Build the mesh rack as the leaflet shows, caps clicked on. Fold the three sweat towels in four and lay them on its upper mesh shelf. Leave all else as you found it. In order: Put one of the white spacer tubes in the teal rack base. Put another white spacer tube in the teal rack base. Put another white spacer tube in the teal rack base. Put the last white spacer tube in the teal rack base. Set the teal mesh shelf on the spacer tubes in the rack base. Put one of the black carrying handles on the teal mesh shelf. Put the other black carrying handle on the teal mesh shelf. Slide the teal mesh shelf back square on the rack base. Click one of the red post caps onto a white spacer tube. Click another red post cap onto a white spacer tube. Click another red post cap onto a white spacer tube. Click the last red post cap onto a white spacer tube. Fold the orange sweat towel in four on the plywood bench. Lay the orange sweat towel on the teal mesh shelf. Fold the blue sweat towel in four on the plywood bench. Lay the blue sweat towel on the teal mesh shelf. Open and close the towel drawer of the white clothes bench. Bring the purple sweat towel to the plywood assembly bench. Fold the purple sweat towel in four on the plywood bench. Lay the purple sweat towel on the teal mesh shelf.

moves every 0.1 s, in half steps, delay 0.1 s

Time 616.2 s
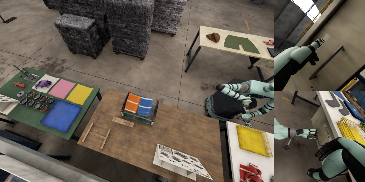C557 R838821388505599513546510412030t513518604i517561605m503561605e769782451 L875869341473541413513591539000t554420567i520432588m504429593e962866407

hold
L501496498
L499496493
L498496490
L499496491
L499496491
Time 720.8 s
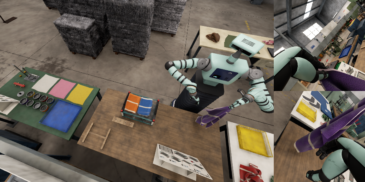C557 R645743378500600500572500430040t513513604i517566605m503566605e584693452 L684691340451582470570557542000t515469605i519459605m507458606e783709349

hold
hold
hold
hold
hold
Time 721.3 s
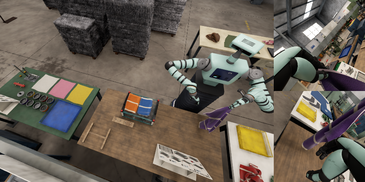C557 R645743378500600500572500430040t513513604i517566605m503566605e584693452 L684691340451582470570557542000t515469605i519459605m507458606e783709349

hold
hold
hold
hold
hold
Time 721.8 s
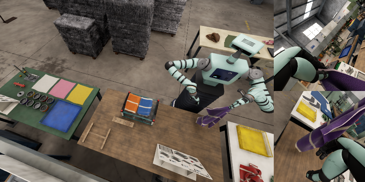C557 R645743378500600500572500430040t513513604i517566605m503566605e584693452 L684691340451582470570557542000t515469605i519459605m507458606e783709349

hold
hold
hold
hold
hold
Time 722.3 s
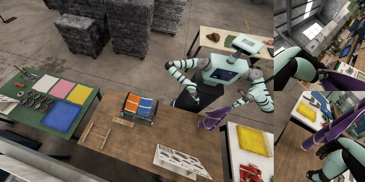C557 R645743378500600500572500430040t513513604i517566605m503566605e584693452 L684691340451582470570557542000t515469605i519459605m507458606e783709349

hold
hold
hold
hold
hold
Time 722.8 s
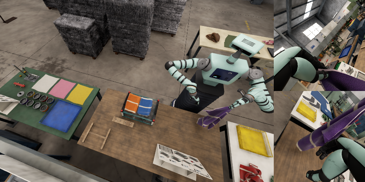C557 R645743378500600500572500430040t513513604i517566605m503566605e584693452 L684691340451582470570557542000t515469605i519459605m507458606e783709349

hold
hold
hold
hold
hold
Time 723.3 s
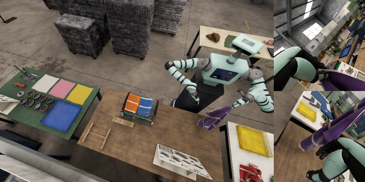C557 R645743378500600500572500430040t513513604i517566605m503566605e584693452 L684691340451582470570557542000t515469605i519459605m507458606e783709349

hold
hold
hold
hold
hold
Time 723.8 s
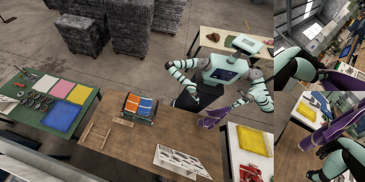C557 R645743378500600500572500430040t513513604i517566605m503566605e584693452 L684691340451582470570557542000t515469605i519459605m507458606e783709349

hold
hold
hold
hold
hold
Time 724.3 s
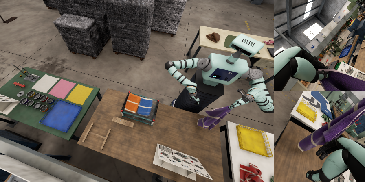C557 R645743378500600500572500430040t513513604i517566605m503566605e584693452 L684691340451582470570557542000t515469605i519459605m507458606e783709349

hold
hold
hold
hold
hold
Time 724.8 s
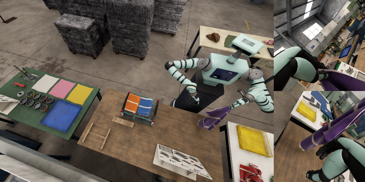C557 R645743378500600500572500430040t513513604i517566605m503566605e584693452 L684691340451582470570557542000t515469605i519459605m507458606e783709349

hold
hold
hold
hold
hold
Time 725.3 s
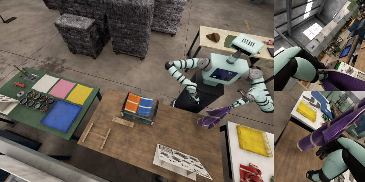C557 R645743378500600500572500430040t513513604i517566605m503566605e584693452 L684691340451582470570557542000t515469605i519459605m507458606e783709349

hold
hold
hold
hold
hold
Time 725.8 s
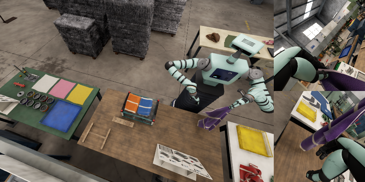C557 R645743378500600500572500430040t513513604i517566605m503566605e584693452 L684691340451582470570557542000t515469605i519459605m507458606e783709349

hold
hold
hold
hold
hold
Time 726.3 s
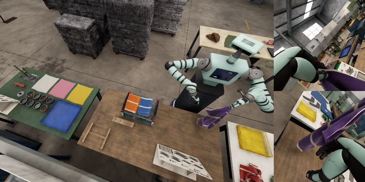C557 R645743378500600500572500430040t513513604i517566605m503566605e584693452 L684691340451582470570557542000t515469605i519459605m507458606e783709349

hold
hold
hold
hold
hold
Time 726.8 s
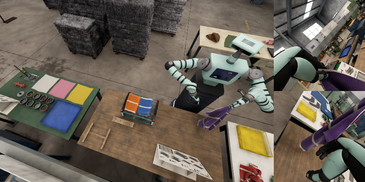C557 R645743378500600500572500430040t513513604i517566605m503566605e584693452 L684691340451582470570557542000t515469605i519459605m507458606e783709349

hold
hold
hold
hold
hold
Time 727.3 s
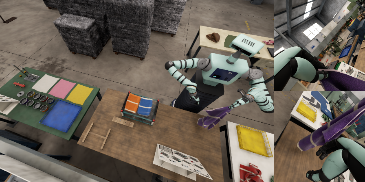C557 R645743378500600500572500430040t513513604i517566605m503566605e584693452 L684691340451582470570557542000t515469605i519459605m507458606e783709349

hold
hold
hold
hold
hold
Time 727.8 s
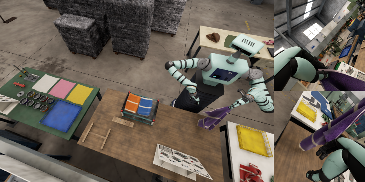C557 R645743378500600500572500430040t513513604i517566605m503566605e584693452 L684691340451582470570557542000t515469605i519459605m507458606e783709349

hold
hold
hold
hold
hold
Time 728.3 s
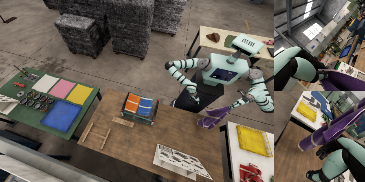C557 R645743378500600500572500430040t513513604i517566605m503566605e584693452 L684691340451582470570557542000t515469605i519459605m507458606e783709349

hold
hold
hold
hold
hold
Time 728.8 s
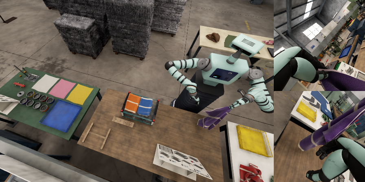C557 R645743378500600500572500430040t513513604i517566605m503566605e584693452 L684691340451582470570557542000t515469605i519459605m507458606e783709349

hold
hold
R503496499501502498500t500496500i500504500m500504500
R505494493502506494500t500494500i500506500m500506500
R507494490504510491500
